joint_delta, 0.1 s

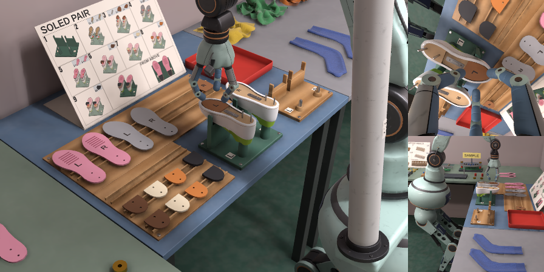R joints -3 11 117 -1 42 3, 391 24 156, 0 0 -100, 100 2 0, 46, tips 0 -31 146, 27 16 146, -27 16 146. Torso joints 223. Base. Camera -300 861 849, 52 -60 -61, -75 -66 1

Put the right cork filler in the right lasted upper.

R500497498500505500499t500499500i500500500m501499500 B500500500
